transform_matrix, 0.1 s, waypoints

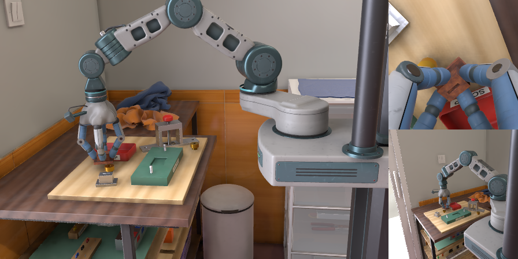R 627 12 63, 0 0 -100, 25 -97 0, 18, tips 0 -18 157, 24 0 158, 0 19 157, -24 0 159. Base. Camera 195 1112 502, 14 -94 -31, -99 -13 -4
matrix: 0.969 0.246 -0.001 0.627 0.246 -0.969 -0.002 0.012 -0.002 0.001 -1.000 0.063; gripper: 0.018; thumb: 0.000 -0.018 0.157; index: 0.024 0.000 0.158; middle: 0.000 0.019 0.157; ring: -0.024 0.000 0.159
base: 0.000 0.000 0.000

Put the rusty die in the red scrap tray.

matrix: 0.973 0.231 0.002 0.626 0.231 -0.973 -0.001 0.014 0.002 0.001 -1.000 0.054; gripper: 0.003; thumb: 0.000 0.001 0.147; index: -0.009 0.000 0.139; middle: 0.000 -0.009 0.139; ring: 0.009 0.000 0.140
